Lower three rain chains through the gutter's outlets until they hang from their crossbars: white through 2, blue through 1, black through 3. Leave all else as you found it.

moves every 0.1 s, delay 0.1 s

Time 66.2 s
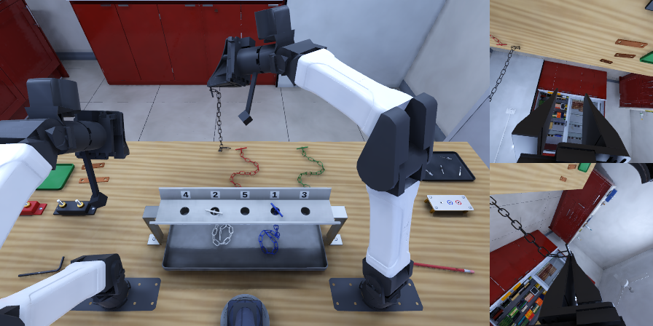C550 R476587392413529540451435442003 L421617357500571570400500500047 E500550

R502477514496508510500
R502482510498506508500
R503486505499504506500
R505486499499503504500
R507484492
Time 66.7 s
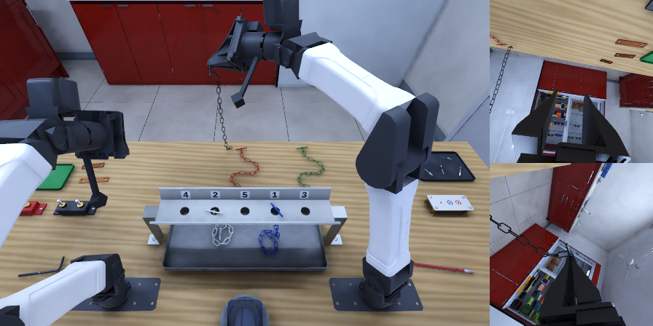C550 R477577398415520549455425452003 L421617357500571570400500500047 E500550

R510479485500502502500
R514476478500502502500
R518471472499503503500
R521466467498503503500
R525460462498503503500
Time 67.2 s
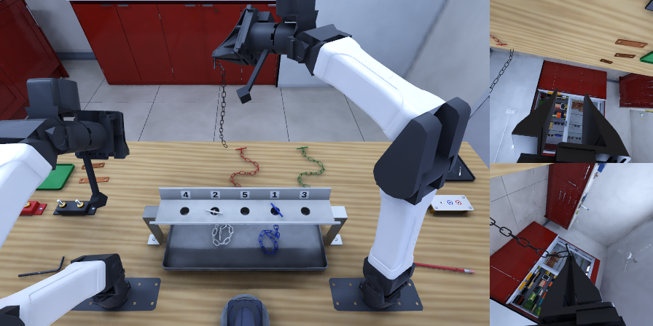C550 R482568390416517551456423454003 L421617357500571570400500500047 E500550

R528455456498503503500
R530451452498503504500
R531449449498503504500
R533446446498503504500
R535446445498504504500
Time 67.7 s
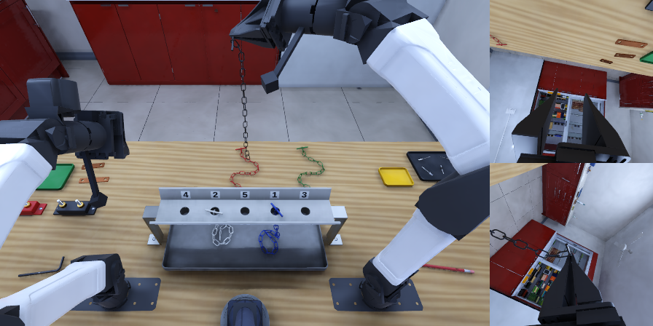C550 R494547371417514554458420457003 L421617357500571570400500500047 E500550

R534450445498504504500
R533455445498504504500
R531464448498503504500
R530472450498503503500
R528480453498503503500
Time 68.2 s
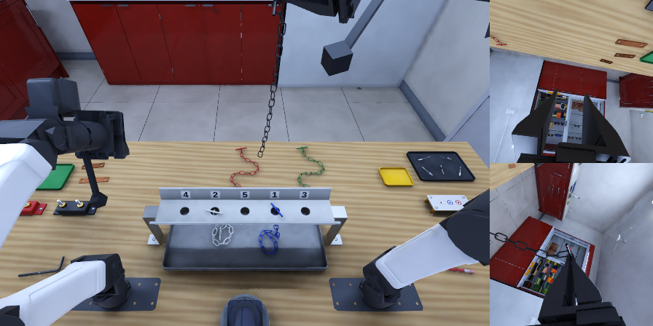C550 R510525346420510558461416461003 L421617357500571570400500500047 E500550

R527487455
R525494461498502502500
R522500466
R518505473499502502500
R515510479
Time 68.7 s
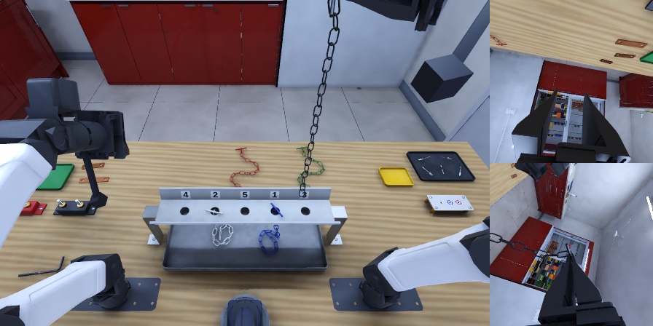C550 R522520326421509560463414464003 L421617357500571570400500500047 E500550

R511512485
R508510487
R505507493
R503504497
hold
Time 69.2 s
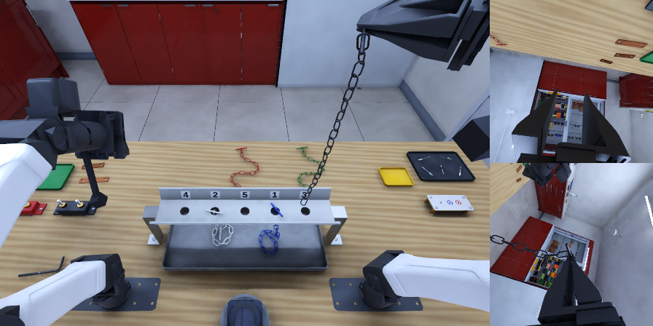C550 R527525319421509561463414465003 L421617357500571570400500500047 E500550

hold
hold
hold
hold
hold
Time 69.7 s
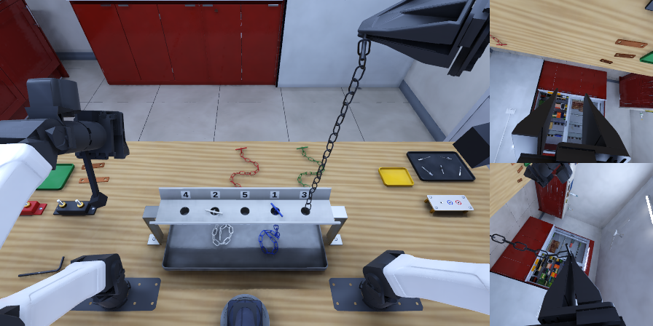C550 R527526318422510561463414466003 L421617357500571570400500500047 E500550

hold
hold
hold
hold
hold
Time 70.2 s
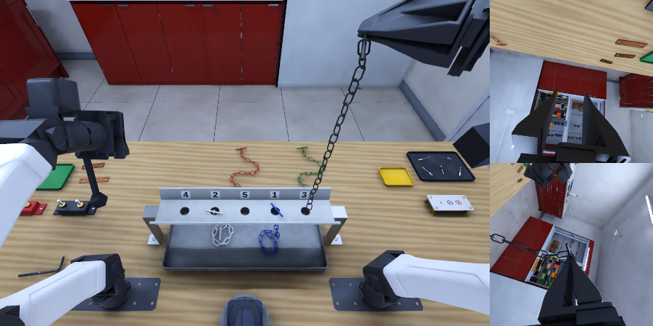C550 R527526318422510561463414466003 L421617357500571570400500500047 E500550

hold
hold
R501500502
R501503503
R501504504
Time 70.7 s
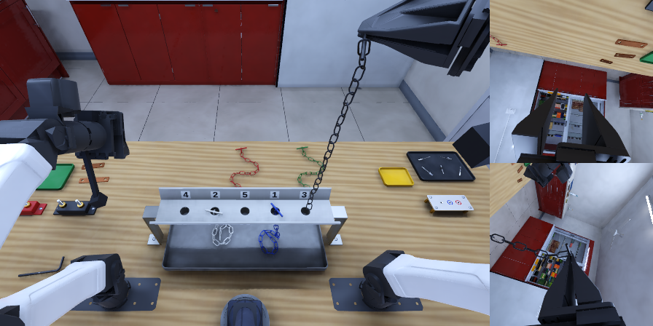C550 R527526318422510561463414466003 L421617357500571570400500500047 E500550

R501504504
R501505504
R501505504
R500505504
R500505504
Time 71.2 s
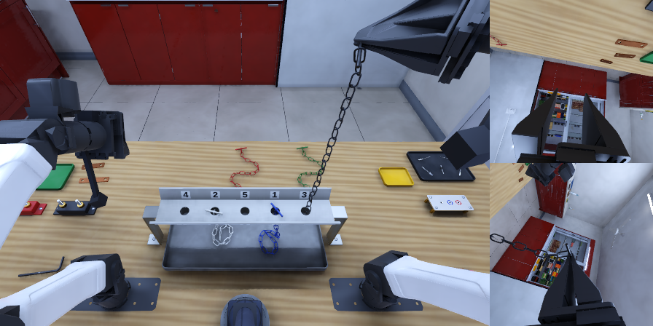C550 R528529320422510562463413466003 L421617357500571570400500500047 E500550

R500505504
R500505504
R501505504
R501506504
R502507505
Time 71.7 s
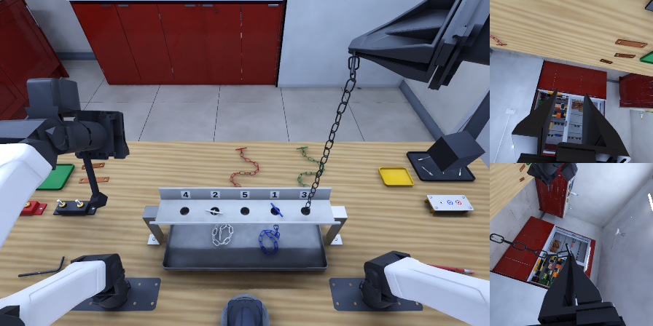C550 R528532322422509562463413466003 L421617357500571570400500500047 E500550

R502508505
R502510504
R502512501
R501516498
R499519496
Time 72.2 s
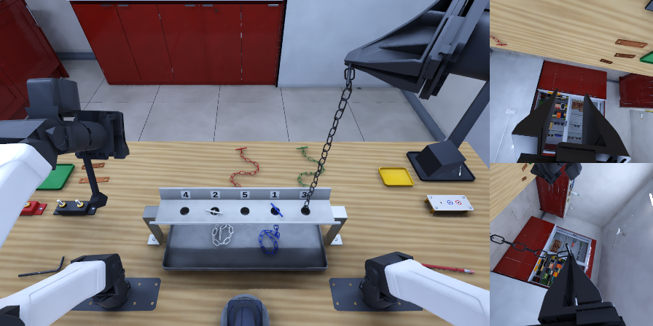C550 R529537324422509562463413466003 L421617357500571570400500500047 E500550

R498524495
R498528496
R499532498
R500532500
R501522500
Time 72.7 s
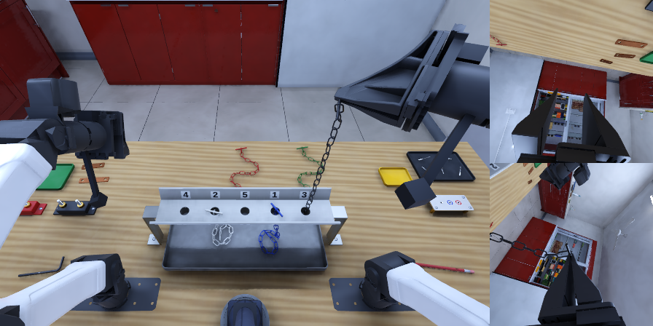C550 R528550322421509561463414466003 L421617357500571570400500500047 E500550

hold
hold
hold
hold
hold
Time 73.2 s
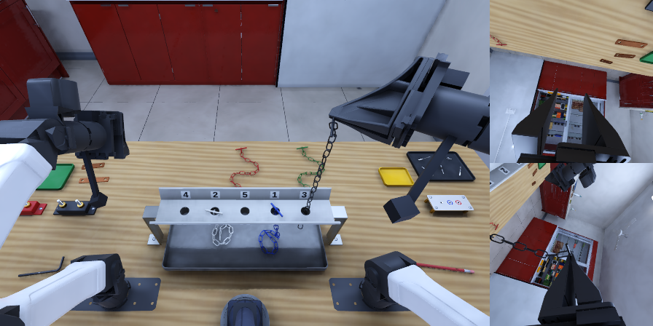C550 R529555322422509561463414466003 L421617357500571570400500500047 E500550

R499503501499500499500
R499510501498500498500
R499524501494500496500
R498536501491500495500
R497544501489500493500
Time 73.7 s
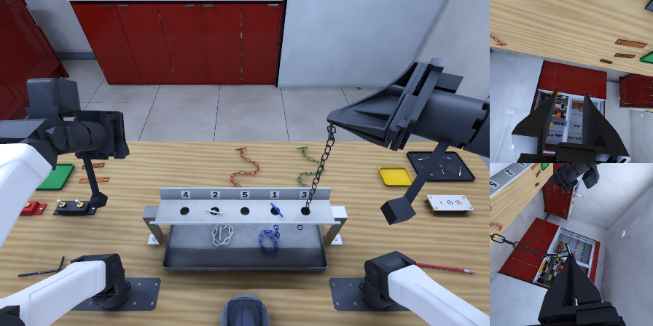C550 R528559322422513561461413469003 L421617357500571570400500500047 E500550

R497546501488500493500
R497547501488500493500
R497548501488499492500
R497548501488499492500
R498547502488500492500
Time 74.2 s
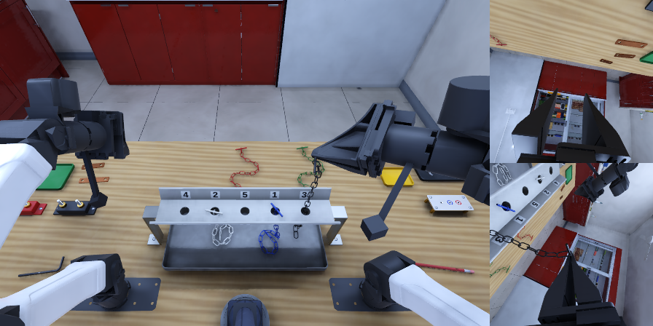C550 R527580323424533556452414485003 L421617357500571570400500500047 E500550

R498548502488500492500
R499547501488500493500
R499542500489500494500
R499536500491500495500
R499524501494500496500
